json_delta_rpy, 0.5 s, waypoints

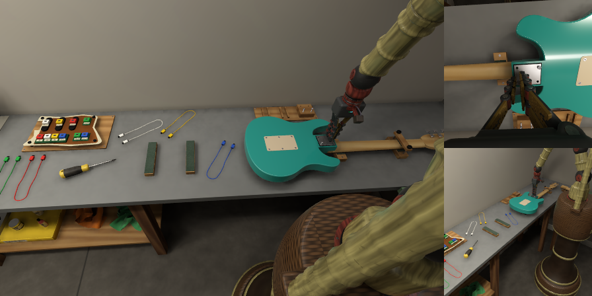R 534 -151 100, -1 0 -100, 0 100 0, 7. Base. Camera -89 362 832, 62 -7 -78, -7 -100 3

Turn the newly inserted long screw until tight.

{"arm": {"position": {"x": 5.6, "y": 6.4, "z": 1.2}, "rotation": {"roll": 0.0, "pitch": -0.2, "yaw": -66.9}, "grip": 0.00}, "base": {"forward": 0.3, "left": -0.2, "turn_left": 0.0}}
